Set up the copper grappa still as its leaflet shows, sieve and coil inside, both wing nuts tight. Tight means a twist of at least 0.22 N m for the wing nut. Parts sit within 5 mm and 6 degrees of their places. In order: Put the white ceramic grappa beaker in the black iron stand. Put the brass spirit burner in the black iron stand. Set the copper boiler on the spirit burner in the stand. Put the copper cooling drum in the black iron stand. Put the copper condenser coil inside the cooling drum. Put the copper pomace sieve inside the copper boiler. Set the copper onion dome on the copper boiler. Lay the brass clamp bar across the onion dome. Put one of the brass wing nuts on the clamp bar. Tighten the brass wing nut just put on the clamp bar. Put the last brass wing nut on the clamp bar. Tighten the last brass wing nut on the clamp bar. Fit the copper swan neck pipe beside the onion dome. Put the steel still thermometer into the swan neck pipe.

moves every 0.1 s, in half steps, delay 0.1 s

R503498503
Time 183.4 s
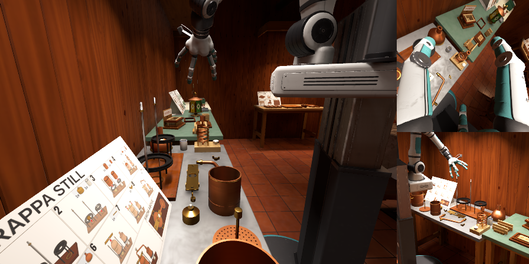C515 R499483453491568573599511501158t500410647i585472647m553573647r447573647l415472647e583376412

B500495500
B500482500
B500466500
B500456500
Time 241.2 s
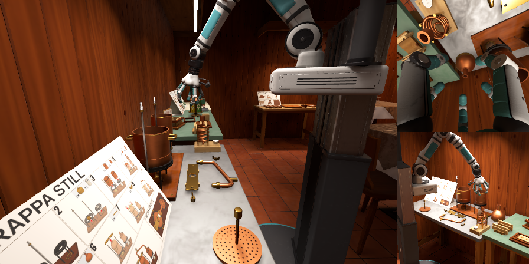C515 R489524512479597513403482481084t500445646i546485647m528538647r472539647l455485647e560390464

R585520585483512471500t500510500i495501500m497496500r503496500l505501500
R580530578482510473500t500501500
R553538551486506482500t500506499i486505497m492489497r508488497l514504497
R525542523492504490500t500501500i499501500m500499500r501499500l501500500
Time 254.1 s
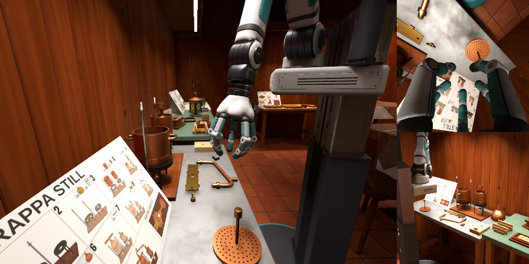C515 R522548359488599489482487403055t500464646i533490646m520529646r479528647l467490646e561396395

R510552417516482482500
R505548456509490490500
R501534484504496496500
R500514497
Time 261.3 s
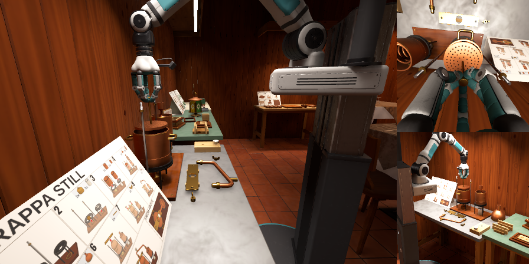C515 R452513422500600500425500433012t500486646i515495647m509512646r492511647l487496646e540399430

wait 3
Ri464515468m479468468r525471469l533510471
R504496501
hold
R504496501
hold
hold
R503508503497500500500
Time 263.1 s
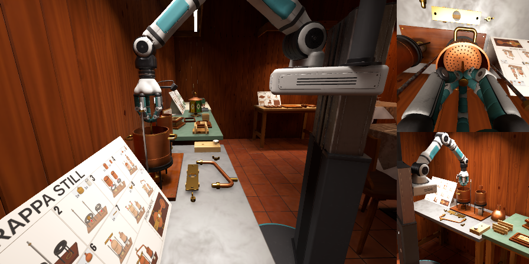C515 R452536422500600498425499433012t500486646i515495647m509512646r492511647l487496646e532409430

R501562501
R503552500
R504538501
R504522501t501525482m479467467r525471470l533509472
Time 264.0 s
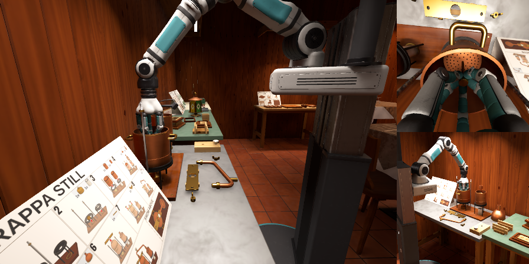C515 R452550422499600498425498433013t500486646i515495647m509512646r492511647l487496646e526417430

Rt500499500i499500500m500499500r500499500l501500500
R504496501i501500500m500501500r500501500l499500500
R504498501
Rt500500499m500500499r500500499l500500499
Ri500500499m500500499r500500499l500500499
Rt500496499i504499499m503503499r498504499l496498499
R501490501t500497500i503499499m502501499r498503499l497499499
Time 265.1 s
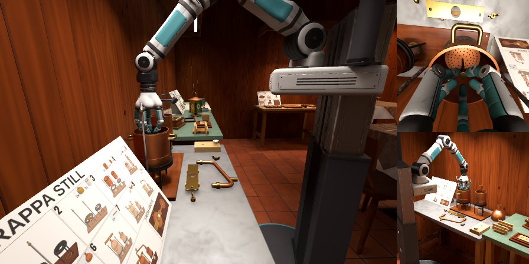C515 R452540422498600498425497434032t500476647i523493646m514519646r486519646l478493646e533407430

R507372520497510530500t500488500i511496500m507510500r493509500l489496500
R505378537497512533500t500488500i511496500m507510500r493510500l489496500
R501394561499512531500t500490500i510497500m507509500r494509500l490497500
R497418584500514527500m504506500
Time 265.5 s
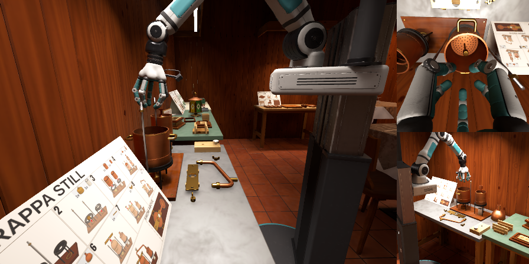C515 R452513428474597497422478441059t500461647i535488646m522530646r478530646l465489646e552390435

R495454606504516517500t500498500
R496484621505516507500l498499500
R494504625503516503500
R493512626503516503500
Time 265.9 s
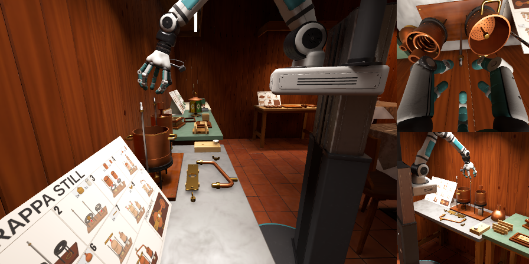C515 R450504452464593502419470450069t500458647i540487646m525534646r475534646l460487647e555388442

R496516626504516501500
R497516625504518501500
R494514625506518503500
R493516626506518503500
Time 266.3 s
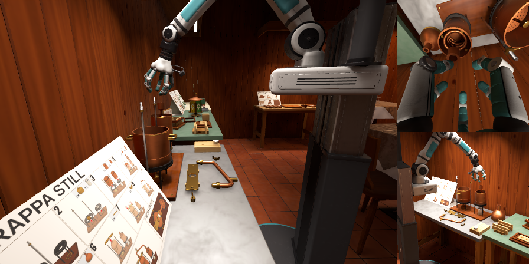C515 R448508480464593509413470460069t500458647i540487646m525534646r475535646l460487647e551392452

R494522625503518503500
R493532621503516503500
R491552608503516503500
R489576593503514503500
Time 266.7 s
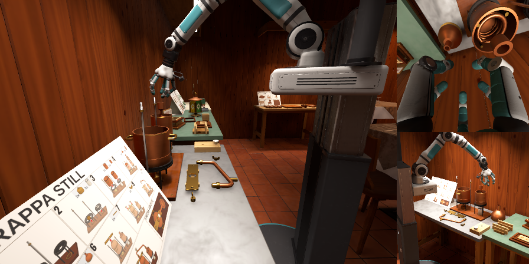C515 R446515507464592515409470470069t500458647i540487646m525534646r475535646l460487647e544402463

R486598571502514504500
R485610552502514504500
R485618535499512504500
R485612522499508504500
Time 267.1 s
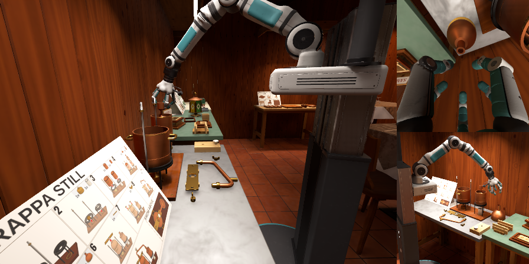C515 R443537523464591519407468480069t500458647i540487646m525534646r475535646l460487647e534419473

R491588510500506503500
R494556503500504503500
R497526497
R500508497
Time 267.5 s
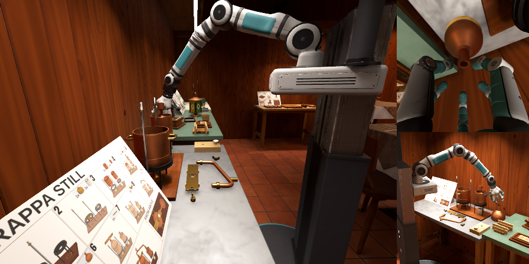C515 R440554525464591520407466484069t500458647i540487646m525534646r475535646l460487647e530429476

R501500499
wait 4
R501498499
hold
R501498499
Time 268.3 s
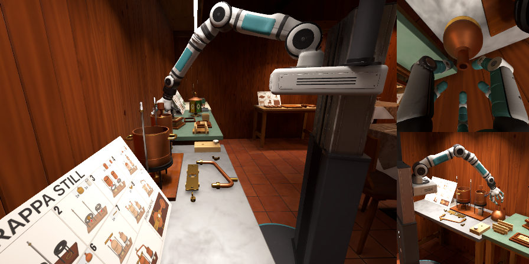C515 R440555525463591520407466484069t500458647i540487646m525534646r475535646l460487647e530430476

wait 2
R499512501t500501500m500499500
R497530503t500504500i496501500m498497500r502497500l504501500
R496546504t500505500m497496500r502496500
R496550504t500505500i496501500m497496500r502496500l505502500
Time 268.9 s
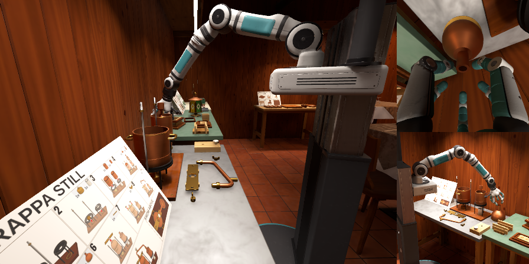C515 R439560525463591520407466484065t500460647i539487646m524533646r476533646l461487647e528435476

R499548501t500505500i496501500m497496500r503496500l504502500
R500540500501500501500t500505500i496501500m497496500r503497500l504502500
R501526501t500505500i496501500m497496500r503497500l505501500
R503516500t500505500i496502500m497496500r503496500l505501500
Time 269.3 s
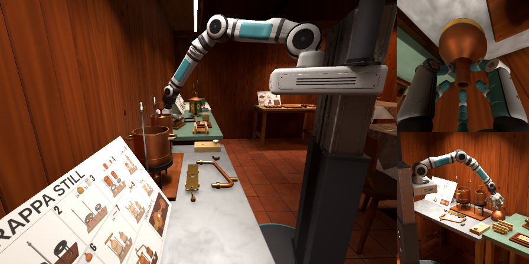C515 R438570526463591520407466484054t500466647i534489646m520528646r479529646l466489646e526442477

R503508500t500505500i496502500m497496500l505501500
Rt500505500i496502500m497496500r502496500l505502500
Rt500505500i496501500m497496500r503496500l505502500
Rt500505500i496501500m497496500r503496500l505502500
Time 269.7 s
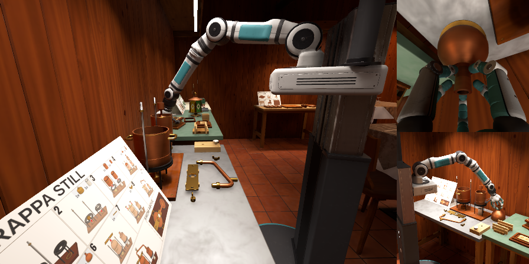C515 R438572526463591521407466484043t500473647i529491646m517524647r482525646l472491647e526443478

Rt500505500i496501500m497496500r503496500l505502500
Rt500503500i496501500m497496500r503496500l505502500
Rt500500499i496501500m497496500r503496500l505502500
Rt500499499i496501500m500499500r500499500l505502500
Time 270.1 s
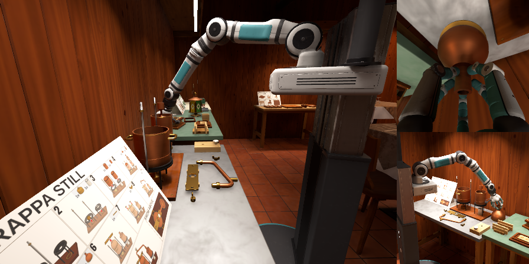C515 R438572526463591521407466484034t500476647i525492646m514520647r485521647l477493647e526443478

Ri495501500m500500499l501500499
Rt500507498i493503497m494492496r505493496l508503496
Rt500518492i479507487m485480486r515480487l522507486
Rt500525486i468510478m479471477r521472478l533511477
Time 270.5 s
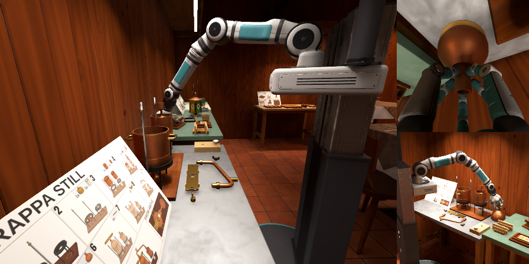C515 R438572526463591520407466484031t500477646i522493646m514519646r486520646l479493646e526443478

R501494501t500520489i474508483m483476482r517477483l527509482
R503472500r517477483l527508482
R503442500501498501500t500521488i473509482m481475480r517475481l529509481
R506410497501496501500t500524485i470510478m479473476r519473478l531511477
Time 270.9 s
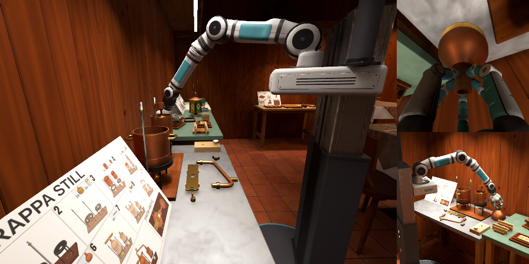C515 R438566526463591521407466483029t500478646i522493646m514518646r487518646l480493646e527439477

R514392491501496499500t500526483i467511475m477470473r521471475l534512473
R522384488501494499500i466511475l535512473
R526388483503492497500
R532394480503492497500t500526483
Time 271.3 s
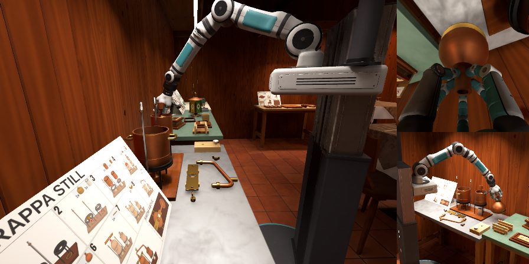C515 R442543523463591520408468478028t500478646i521493646m513517646r487518646l480493646e534420473

R537396477503492497500
R544398472501492496500
R548400468501492496500
R554406465503492497500
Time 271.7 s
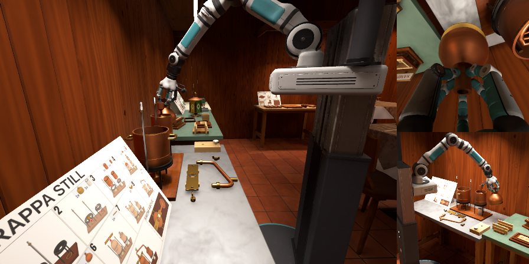C515 R451521517464591520409470472028t500478646i521493646m513517646r487518646l481493646e545402466

R556408462501492499500
R559412459501490496500
R562414456501490496500
R563418455501490496500
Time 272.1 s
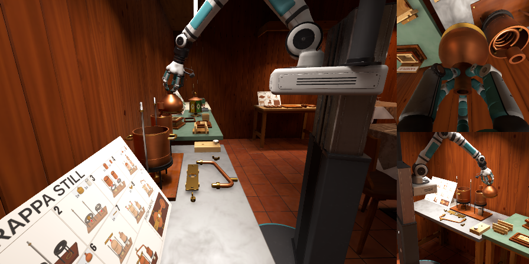C515 R464503508464592519410472465028t500478646i521493646m513517646r487518646l481493646e561388457

R564420453503490497500
R567422450503490497500
R568424446500490497500
R567428442500490497500
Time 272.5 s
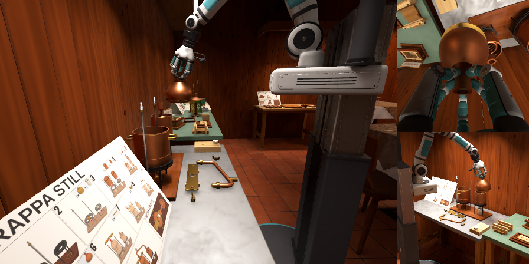C515 R478486497464592518413474458028t500478646i521493646m513517646r487518646l481493646e580378446

R565432440500490497500
R562436435500490497500
R559440427500488497500
R551450417499488499500
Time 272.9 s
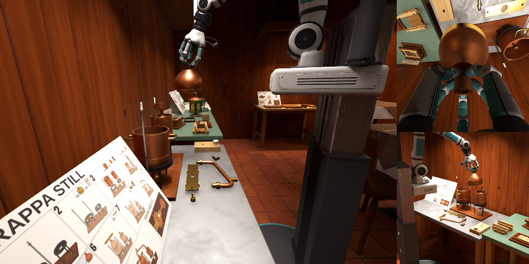C515 R491473482464592515416476451028t500478646i521493646m513517646r487518646l481493646e600375436

R541466408496488499500
R520490401493488499500
R500514400493488499500t500527482i467510476m478470473r520471475l534512473
R479534405493490499500
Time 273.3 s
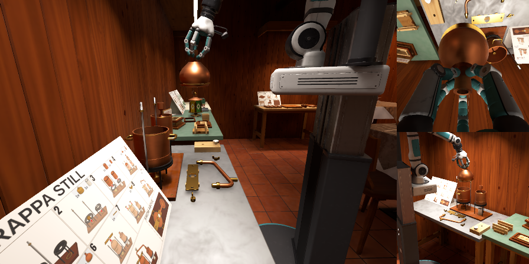C515 R496471460464593509421474445028t500478646i521493646m513517646r487518646l481493646e611376434

R466548412493490499500
R460558420493488499500
R455560424494488500500
R451562429494490500500
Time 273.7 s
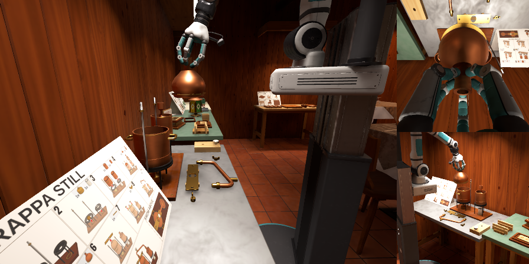C515 R487483442464593503425473440028t500478646i521493646m513517646r487518646l481493646e599375436

R449562432494492500500
R445562436496492502500
R439562442497492500500
R428556451497492500500
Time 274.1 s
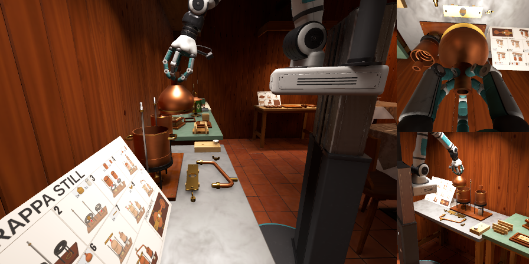C515 R474498427465594498428472436028t500478646i521493646m513517646r487518646l481493646e578378434

R420546463499494501500
R423530481
R435514495
R453504501
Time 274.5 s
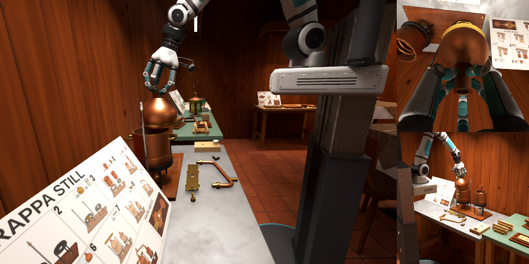C515 R457506422465594497430472434028t500478646i521493646m513517646r487518645l481493646e561385432

R472500501
R486496501
R494496500
hold
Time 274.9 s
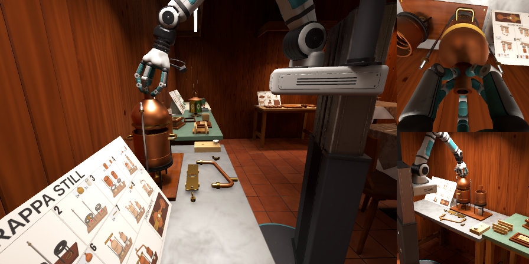C515 R453506422465594497430472434028t500478646i521493646m513517646r487518645l481493646e557387432

hold
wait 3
R504494504
hold
Rt501528481i468510477r519471475
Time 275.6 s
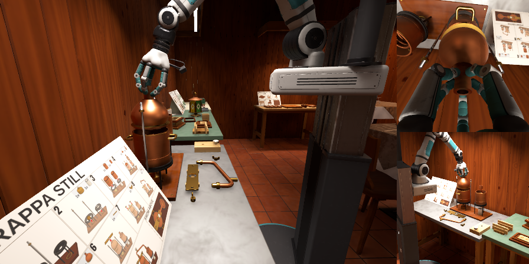C515 R453506422465593497430471434028t500478646i521493646m513517646r487518645l481493646e557387432

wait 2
R504502501
R504510501501500501500
R503514503
R501514501
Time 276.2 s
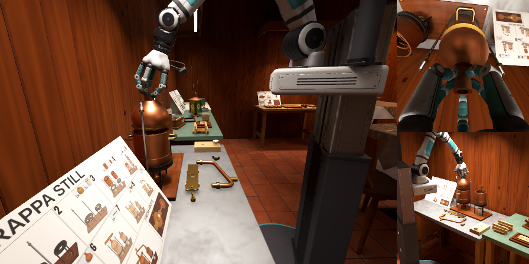C515 R453509422464593498430472434028t500478646i521493646m513517646r487518645l481493646e556388431

R504514501
R504512501
R504508501
R503502503
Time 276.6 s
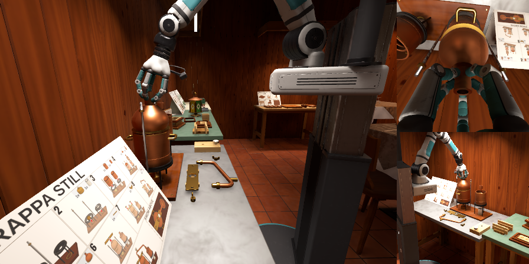C515 R453513422464593498430472434028t500478646i521493646m513517646r487518645l481493646e554389431

R503498503
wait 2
R503498500t500515492i482505491m487483489r510484490l519507489
Rt500499500i499500500m500499500r500499500l501500500
R504496501i501500500m500501500r500501500l499500500
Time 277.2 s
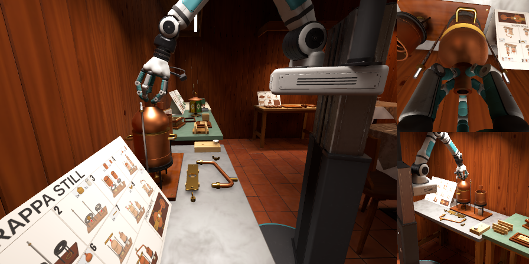C515 R453513422464593498430472434030t500477646i522492646m514518646r486518646l480493646e553389431

hold
Rt500500499i500500499m500500499r500500499l500500499
Ri500500499m500500499r500500499l500500499
Rt500496499i504499499m503503499r498503499l496499499
R501486501t500492500i508498500m505507500r495506500l491497500
R501452501t500493501i507498501r495506501l491497501
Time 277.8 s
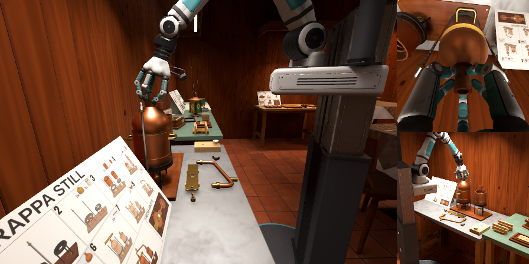C515 R453512422464593498430472434040t500472645i527491645m517522646r484522645l475492645e554389431

R506430503t500496501i504499501m502504501r497504501l494498501
R520446505r499501501l498500501
R527474506
R520490505
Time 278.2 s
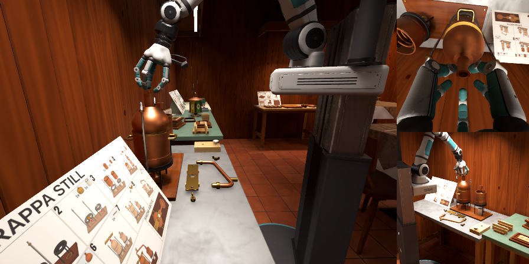C515 R456501423464593498430471434049t500468646i531490646m519526647r481526647l469490647e562384432

hold
hold
hold
hold
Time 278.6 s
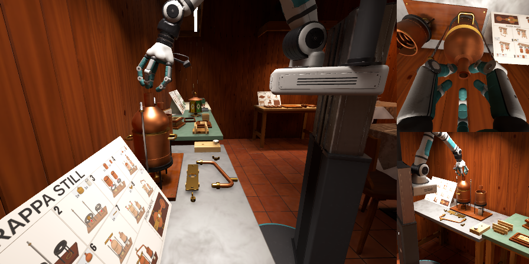C515 R456501423464593498430472434048t500468646i531490646m519526647r481526647l469490647e562384432

Rt500499500i501499501m501501500r500501500l499499500
Rt500489504i514496503m507509503r494509503l484495504
Rt500471506i537488504m518525505r482525505l454485502
Rt500454502i561480495m527537502r472539502l431478489
Rt500456497i567478481m527537497r473538497l434479478
Ri547485479m518526495r482525494
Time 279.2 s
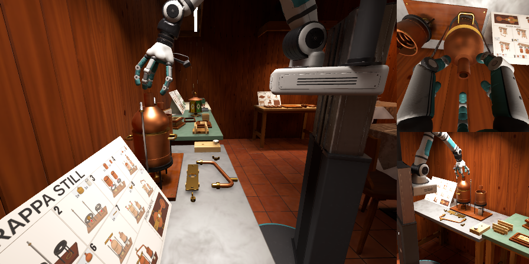C515 R457501423464593498430472434120t500431652i576475650m539554652r460555652l417473647e562384432

Rt500484496i524492484l482494488
R504498501t500493498i509497492l494498495
Ri505498496l498499498
R511496502t500508500m499498500r501498500
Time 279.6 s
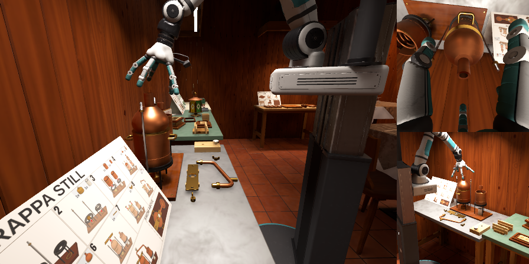C515 R457501423464593498430472434158t500409647i611464631m552573647r448572647l388464630e562384432

R534490507500502500500t500512500m497495500r503495500
R566486511499506499500t500512499m495493499r505492500
R596486517497510494500t500509499m494492499r506492500
R613490519497514492500t500507500m494492499r506491500
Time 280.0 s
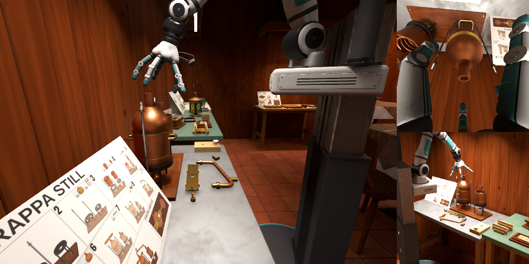C515 R467500424465594498428472437145t500421647i613463629m548566647r452566647l387463629e573380433

R618498519495516490500t500505500m494492500r506491500
R617512517495518490500t500505500m494492500r507491500
R613530516494520489500t500505500m494491500r506492500
R604548516495520487500t500506500m497496500r503496500
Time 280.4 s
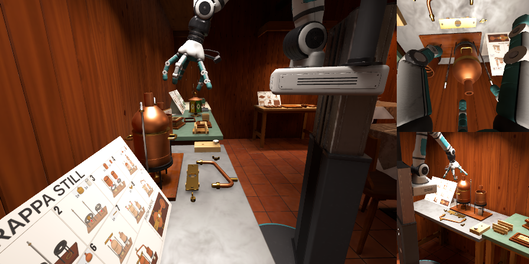C515 R492501428471596499419474447123t500429647i613463629m541556647r460555647l387463629e590376435

R588570513495520487500t500507500m498496500r502497500
R570590510495522487500t500501500i499501501m497496500r503496500l501500501
R550604508495522487500t500496500m500499500r501500500l499500500
R533610506497522489500t500499500m499500500r501500500
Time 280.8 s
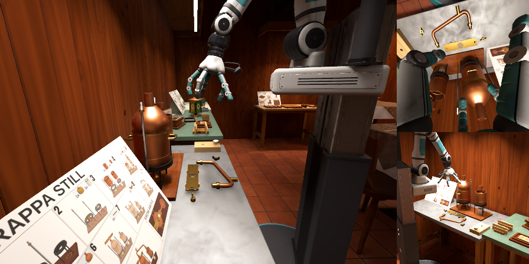C515 R510518430479598499409480463112t500434647i612463629m537551647r463551647l388463629e582377435

R513610506497522489500t500504500i501500499m500501500r499501500
R493608505497520489500t500512500i498500502m494492500r505492500l502501502
R473606505498520490500t500502500i501499499m501500500r499500500l500500499
R459602506500518492500t500499500m501501500l498499498
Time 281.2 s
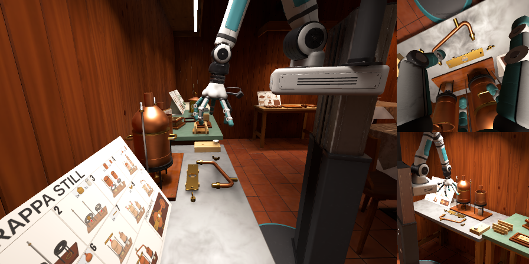C515 R511543431488599500403488478104t500439647i612464630m535548647r465548647l389464631e553389433

R449600505498518493500t500497500
R445598504498518493500r499502500
R445600504498516493500i501500499l499500499
R449598502500514494500
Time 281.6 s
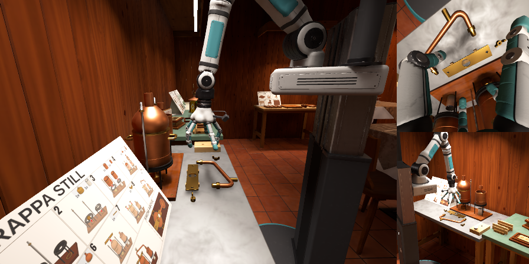C515 R499566432495600500400495492110t500436647i612463630m537551647r463551647l387463629e531409433

R468578503500510497500
R487552502499506499500
R499526501
R500508500
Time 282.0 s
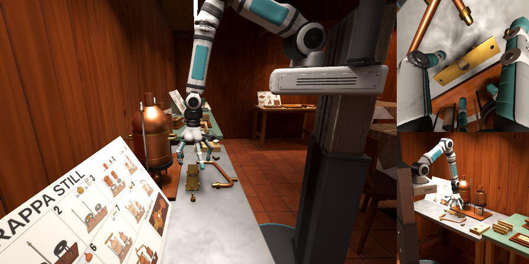C515 R493582432498600500400498499110t500437647i611464631m537551647r463551647l388464630e523422433

hold
hold
hold
R503514503t500503500m498497500r502497500
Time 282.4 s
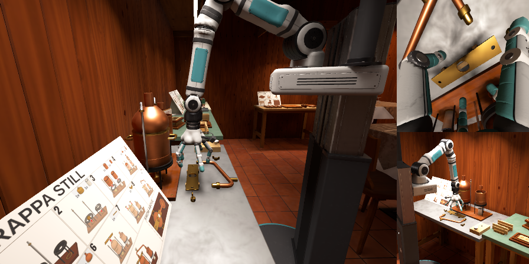C515 R493583432498600500400498499110t500437647i611464631m537551647r463551647l387464629e523422433

R503532503t500505500m497496500r503496500
R504548501
R501554501t500504500m497496500r503496500
R501550501t500504500m497496500r503496500
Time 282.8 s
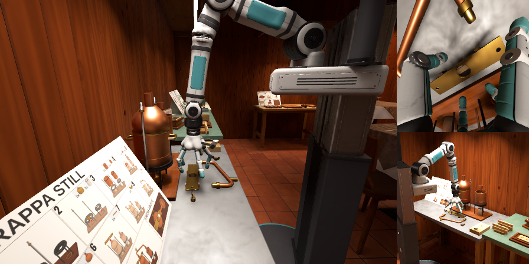C515 R493593432498600500400498499101t500442647i611464631m534547647r466547647l387464629e519431433

R501540501t500504500m497496500r503496500
R503528500t500505500m497496500r503496500
R503516500t500505500m497496500r503496500
R501508501t500505500m497496500r503496500
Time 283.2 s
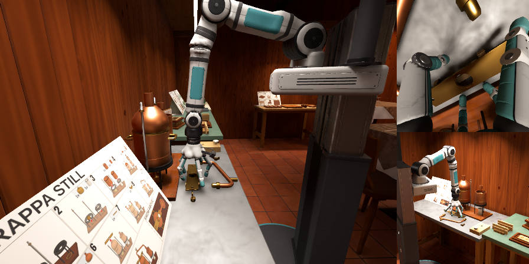C515 R493600432498600500400498499089t500447647i611464631m531542647r469543647l387464629e516438433

Rt500505500m497496500r503496500
Rt500505500m497496500r503496500
Rt500505500m497496500r503496500
Rt500505500m497496500r503496500
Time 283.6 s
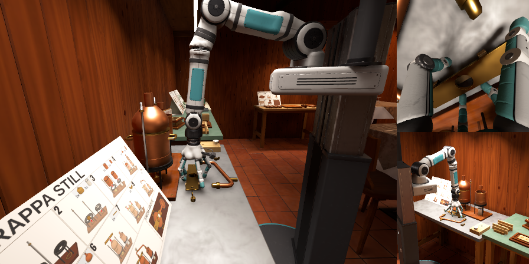C515 R493600432498600500400498499078t500453647i611464631m528538647r472538647l387464629e516438433

Rt500505500m497496500r503496500
Rt500505500m500500499r500499500
Rt500505500m501501500
Rt500505500m501501500
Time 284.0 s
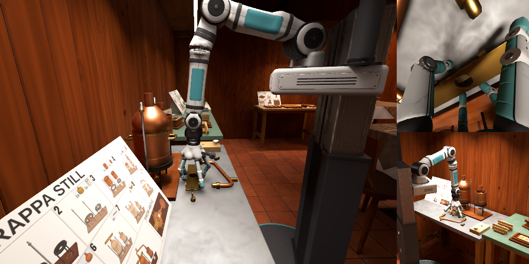C515 R493600432498600500400498499072t500459647i611464631m527537646r473537647l387464629e516438433

Rt500505500
Rt500505500
Rt500505500
Rt500505500
